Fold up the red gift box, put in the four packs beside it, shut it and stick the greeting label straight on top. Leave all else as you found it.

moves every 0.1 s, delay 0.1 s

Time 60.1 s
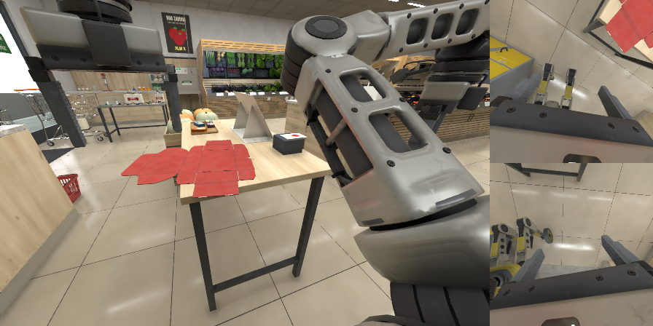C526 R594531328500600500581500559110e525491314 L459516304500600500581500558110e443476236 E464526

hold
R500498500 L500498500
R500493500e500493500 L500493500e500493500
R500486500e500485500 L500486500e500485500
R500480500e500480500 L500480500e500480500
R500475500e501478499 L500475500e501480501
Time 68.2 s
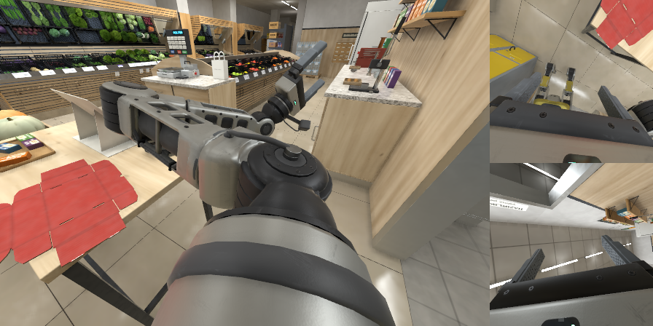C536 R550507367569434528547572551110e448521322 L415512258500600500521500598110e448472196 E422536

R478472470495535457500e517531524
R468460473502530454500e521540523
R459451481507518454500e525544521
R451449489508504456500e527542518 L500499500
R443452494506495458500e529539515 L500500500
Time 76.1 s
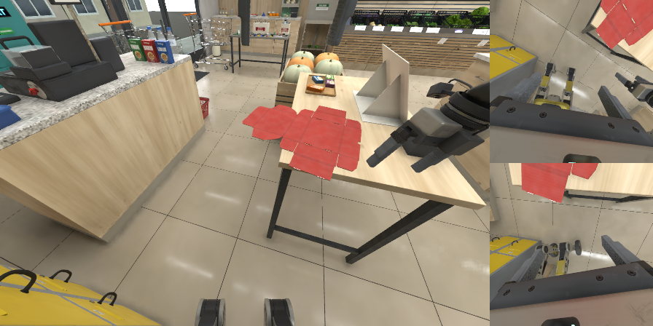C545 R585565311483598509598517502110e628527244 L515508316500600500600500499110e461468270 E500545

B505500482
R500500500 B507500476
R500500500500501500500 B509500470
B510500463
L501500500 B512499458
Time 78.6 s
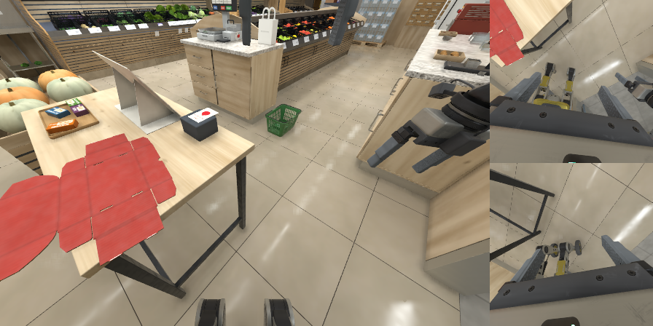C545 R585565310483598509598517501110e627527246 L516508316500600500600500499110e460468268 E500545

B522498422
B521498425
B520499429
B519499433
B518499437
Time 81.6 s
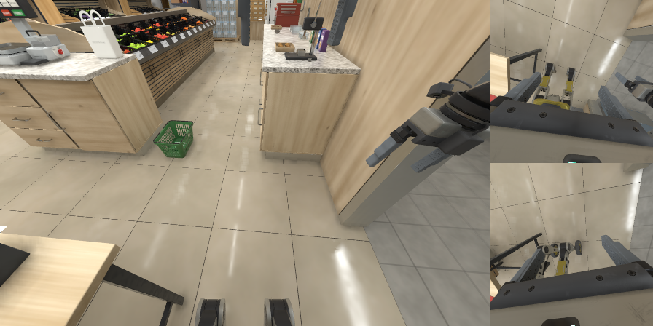C545 R585565311483598509599517501110e628527240 L515508316500600500600500499110e461468267 E500545

B573500500
B574500500
B574500500
B574500500
B573500500
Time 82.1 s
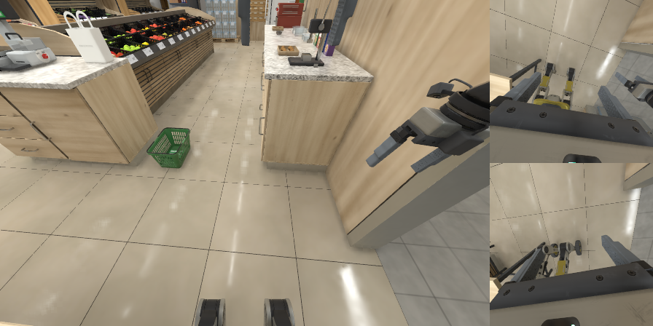C545 R585565311483598509599517501110e628527240 L515508316500600500600500499110e461468266 E500545

B571500500
B570500499
B567500499
B564500500
B561500500
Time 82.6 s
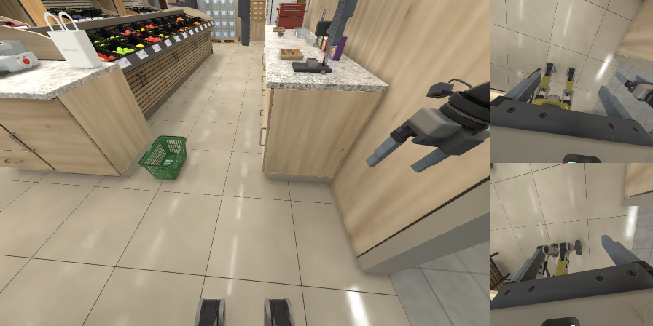C545 R585565311483598509599517501110e628527240 L515508316500600500600500499110e461468267 E500545

B557500500
B552500500
B546500500
B541500500
B535500500
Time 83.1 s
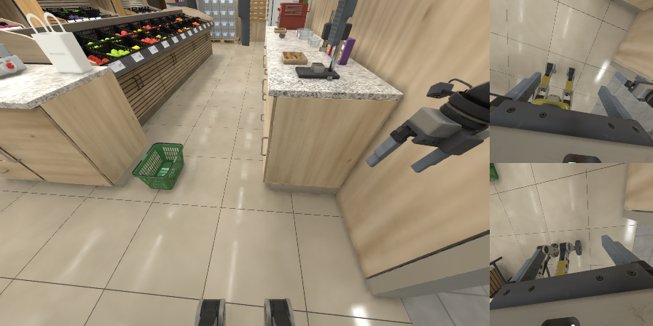C545 R585565311483598509599517501110e628527242 L515508316500600500600500499110e461468268 E500545

B529500500
B523500500
B516500500
B509500500
B504500501
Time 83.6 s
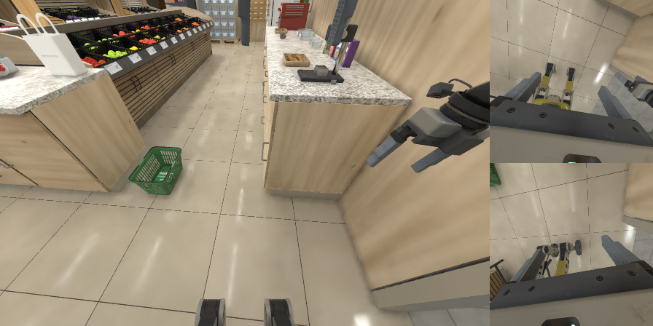C545 R585565311483598509599517501110e628527243 L515508316500600500600500499110e461468269 E500545

B504500504
B509500511
B515500519
B522500527
L499500501 B527501534
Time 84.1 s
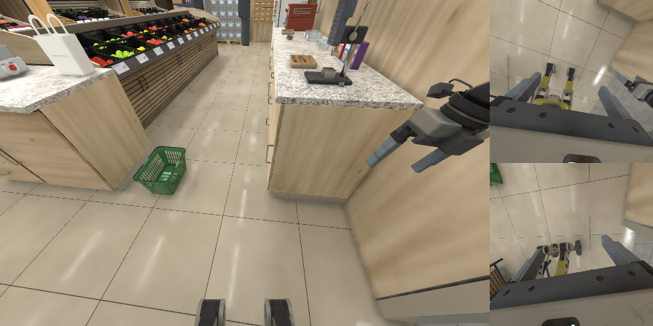C545 R585565311483598509598517501110e628527242 L515508316500600500600500499110e462468270 E500545

R499500501 B532501541
B537501548
B542502554
R500501501500499500500 B546503559
B550503564
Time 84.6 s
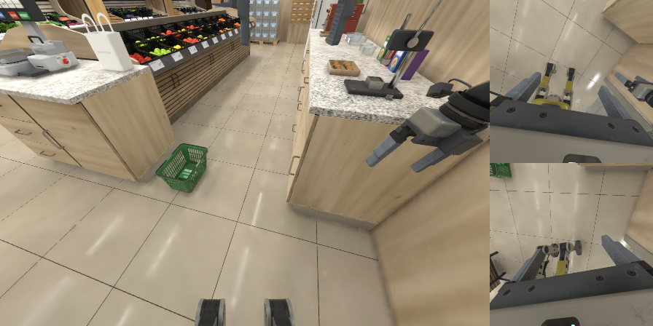C545 R584565311483598509598517501110e628527239 L515508316500600500600500499110e462468269 E500545

B554503569
R500500501 L499500501 B557504573
R499500501 B560504577
B562505580
B563505582
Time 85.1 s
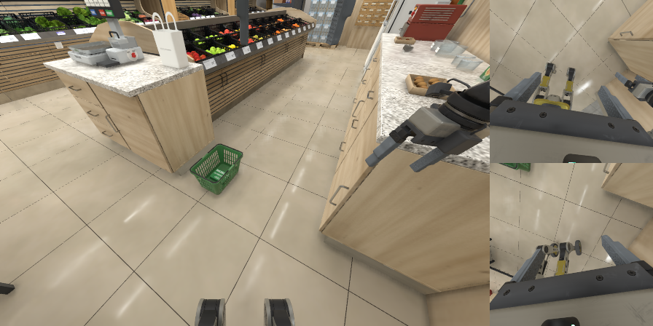C545 R584565311483598509598517502110e628527237 L515508316500600500600500499110e462468268 E500545

B565505584
B566505585
B566505585
B565505584
L499500499 B565505584
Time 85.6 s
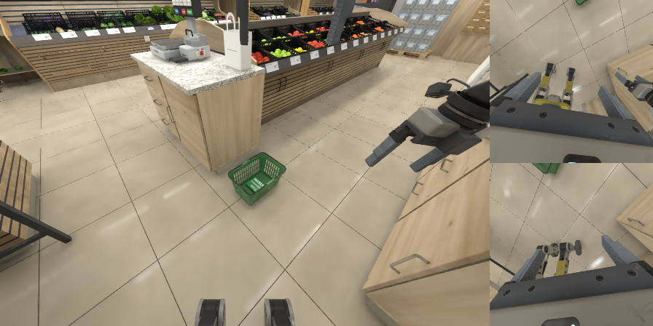C545 R584565311483598509598517502110e628527237 L515508316500600500600500499110e462468268 E500545

B564505582
B562505580
B559505576
B556504573
B553503569
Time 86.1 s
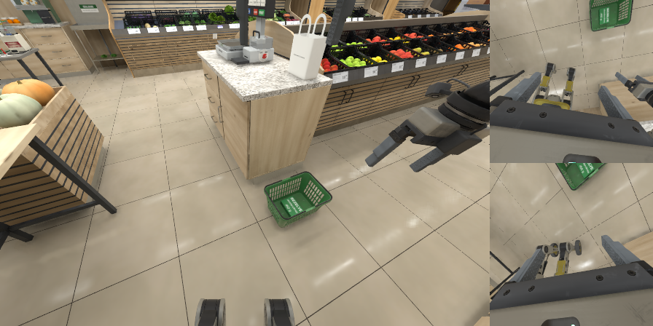C545 R584565311483598509598517502110e628527238 L515508316500600500600500499110e462468268 E500545

B550503564
B546502559
L500500499 B541502553
B536502547
B531501540
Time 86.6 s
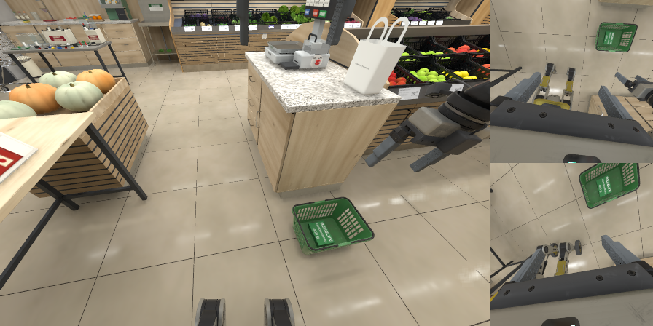C545 R584565311483598509598517502110e628527240 L515508316500600500600500499110e462468269 E500545

R500499499 B526500533
R501500499 B520500526
L501499499 B515501519
B509500512
R501499499500501500500 L501500499
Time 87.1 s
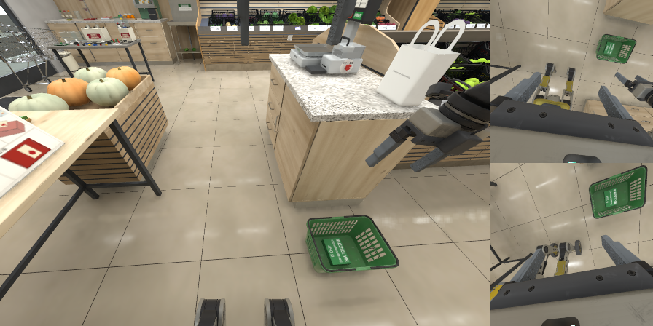C545 R585565311483598509598517502110e628527243 L515508316500600500600500499110e461468270 E500545

B502500504
B504500509
B508500517
B512500524
L499500501 B516501531
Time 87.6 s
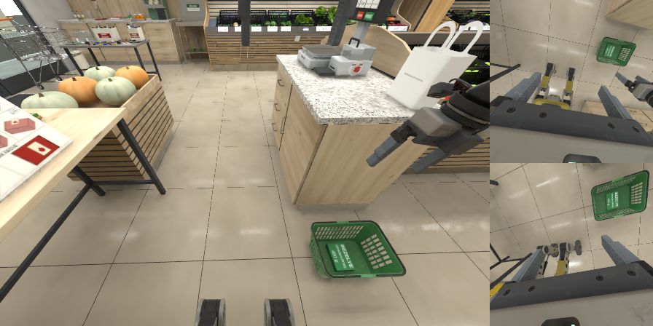C545 R585565311483598509598517501110e628527242 L515508315500600500600500499110e462468270 E500545

R499501500 L499500501 B519501537
B522501543
R499500501 B524501549
B527501555
R499500501500499500500 B529501560
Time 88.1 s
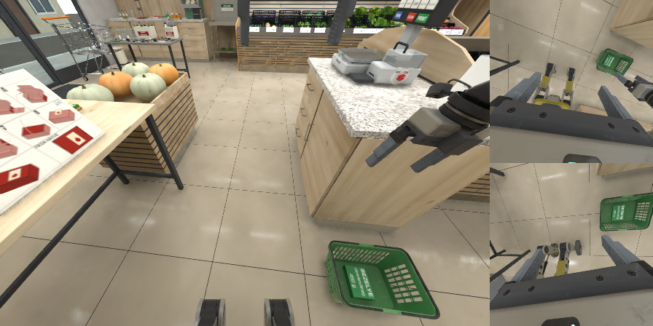C545 R584565311483598509598517501110e628527240 L515508316500600500600500499110e462468270 E500545

L499500501 B531502564
B534502568
B536503573
B537503576
L499500500 B538503579
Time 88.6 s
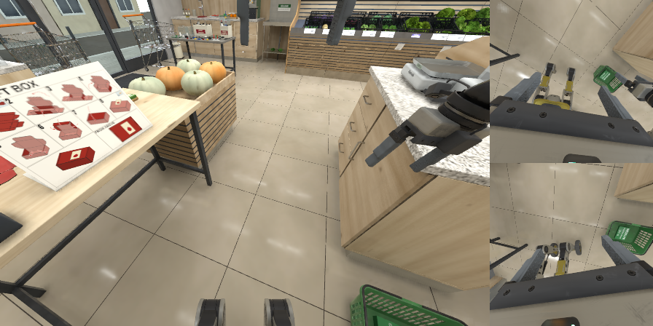C545 R584565311482598509598517502110e628527239 L515508316500600500600500499110e462468269 E500545

B540503581
B541503584
B542503585
B542503586
B542503586
